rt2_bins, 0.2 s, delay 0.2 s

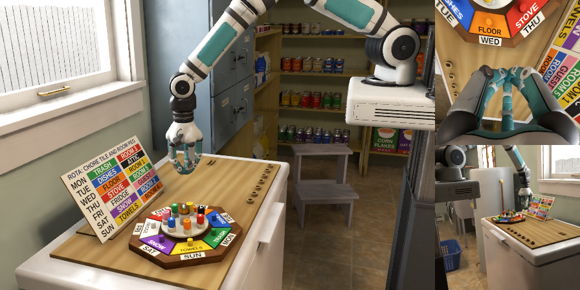R 608 253 131, 1 0 -100, 76 -65 1, 10, tips 0 -13 146, 13 -4 147, 8 11 147, -8 10 147, -12 -4 148. Base. Camera 162 1226 568, 31 -89 -32, -94 -33 -1

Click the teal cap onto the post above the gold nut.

0 114 161 137 128 128 128 255 128 128 128 128 128 128 128 128 128 128 128 128 128 128 128 128 128 128
